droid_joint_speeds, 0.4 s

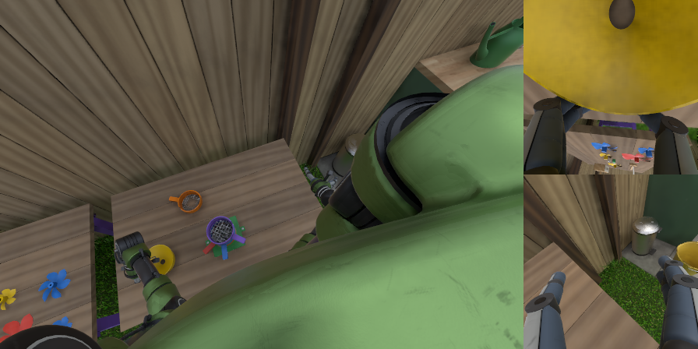R joints 71 -26 98 72 -64 21, 317 -483 125, 55 -59 -60, -78 -62 -10, 126, tips 0 -75 146, 12 74 147, -12 74 147. L joints 20 -4 80 -35 -94 -26, 368 425 28, 20 31 -93, -95 31 -10, 41, tips 0 30 145, 12 -29 146, -12 -28 146. Torso joints 722. Base. Camera 86 -30 987, 39 -22 -90, -49 -87 0

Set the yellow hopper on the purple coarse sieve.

[0.00, 0.00, 0.00, 0.00, 0.00, 0.00, 0.00, 0.000, 0.000, 0.000, 0.000, 0.000, 0.000, 0.000, 0.000, 0.000, 0.00, 0.00, 0.00, 0.00, 0.00, 0.00, 0.83, 0.000, -0.032, 0.000, 0.000, 0.028, 0.000, 0.000, 0.027, 0.000, 0.000, 0.000, 0.000, 0.000]
